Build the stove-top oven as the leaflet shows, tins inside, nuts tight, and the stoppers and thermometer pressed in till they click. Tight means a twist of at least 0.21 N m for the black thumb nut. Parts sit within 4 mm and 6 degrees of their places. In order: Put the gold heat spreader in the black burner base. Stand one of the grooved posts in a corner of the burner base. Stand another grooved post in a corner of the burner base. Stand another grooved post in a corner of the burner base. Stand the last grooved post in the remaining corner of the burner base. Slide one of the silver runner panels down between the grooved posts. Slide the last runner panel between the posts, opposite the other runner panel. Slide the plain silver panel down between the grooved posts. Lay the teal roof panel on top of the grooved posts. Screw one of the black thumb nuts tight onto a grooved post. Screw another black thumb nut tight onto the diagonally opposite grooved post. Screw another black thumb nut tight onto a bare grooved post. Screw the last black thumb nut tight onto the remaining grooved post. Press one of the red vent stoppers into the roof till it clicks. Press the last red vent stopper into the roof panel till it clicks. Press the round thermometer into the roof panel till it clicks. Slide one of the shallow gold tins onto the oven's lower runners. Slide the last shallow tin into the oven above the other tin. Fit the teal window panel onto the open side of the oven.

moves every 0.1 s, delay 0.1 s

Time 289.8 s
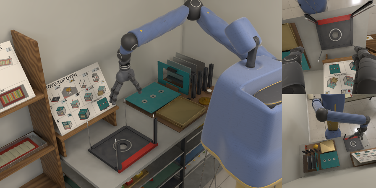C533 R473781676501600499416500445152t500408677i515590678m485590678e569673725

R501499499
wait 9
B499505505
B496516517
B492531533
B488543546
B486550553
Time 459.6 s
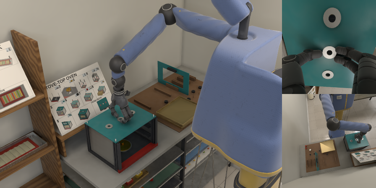C533 R464813662499600501572501431035t500469659i515527660m485527660e536680728

Rt500497500i500504501
Rm500503501
Rt500499500i500503501
Rt500501500i500503501
hold
Rm500502501
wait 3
R501494498
R501483498
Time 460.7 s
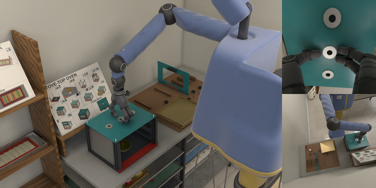C533 R464813663500600501572501431041t500467659i515531660m485530660e536680728

R505471505500498500500i500499500m500500499e509479507
R512464517500494500500t500501500i500497500m500499500e519472515
R521470532500488500500t500502499i500497499m500498499e530475524
R530488545500483499500m500499500e538485530
R535502553500481499500e542492532
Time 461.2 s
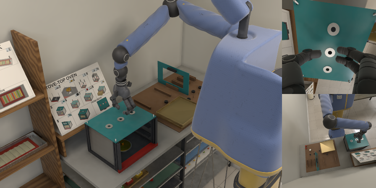C533 R468800670499600501578501438040t500468659i515530661m485530660e544669734

R536508555500480499500e545493532
R536508555500479499500e545495530
R536508554500479499500e546496528
R536507554500480499500e545496525
R536508553500480500500e546497523
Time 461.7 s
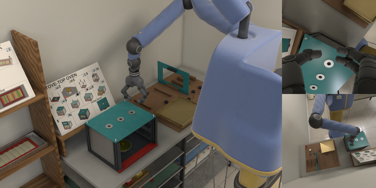C533 R486804699499600500595501470039t500469658i515530660m485530660e567665750

R536507554500480500500e546497521
R536508555500480499500e545499519
R535507555501480499500e542499516
R536508554501480500500e548512518
R536508554501480500500e551515518
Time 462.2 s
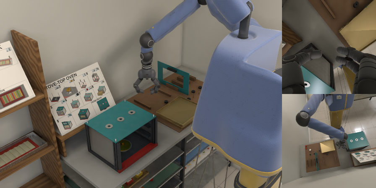C533 R505808728500600499600500507039t500469658i515530660m485530660e591663761

R537509554500480500500e553523517
R535508555501480499500e546520513
R536512553501480499500e542521510
R533518551501480500500e538524508
R531528548501482500500
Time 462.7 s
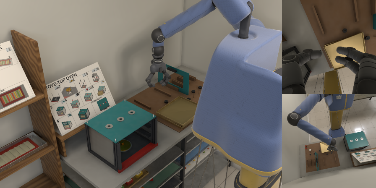C533 R523814758500600499591500542039t500469658i515530660m485530660e616672769

R527539541501485500500
R521549532501488500500
R515555521501491500500
R508553511501495500500
R504545504
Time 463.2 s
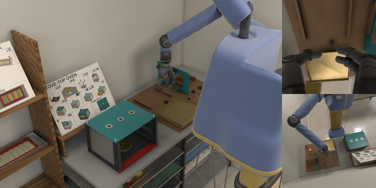C533 R536836778501600499577500564039t500469658i515530660m485530660e624685771

R501534500e494532499
R500520498e500525499
R500508497501500501500e503514499
Re499506500
hold
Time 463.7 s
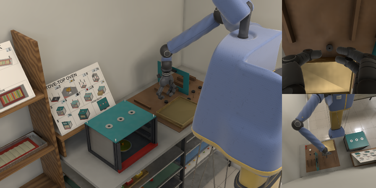C533 R537852780501600499576500565039t500469658i515530660m485530660e622697770

hold
hold
hold
hold
R501498499
R501503499e500509499
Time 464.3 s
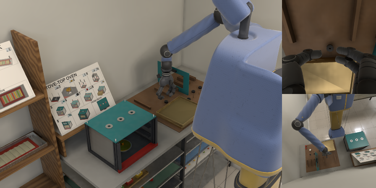C533 R537852779500600500576500565039t500469658i515530660m485530660e622697770

R501513498e502522498
R501521498500499500500e498528498
R501524498e494525498
R499519499501500500500e495517497
R500513499
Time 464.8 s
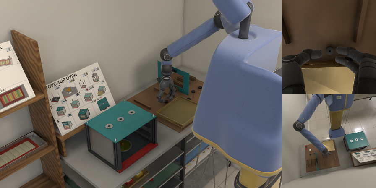C533 R537860779501600499575500566039t500469658i515530660m485530660e622705770

R500507498
hold
hold
hold
hold
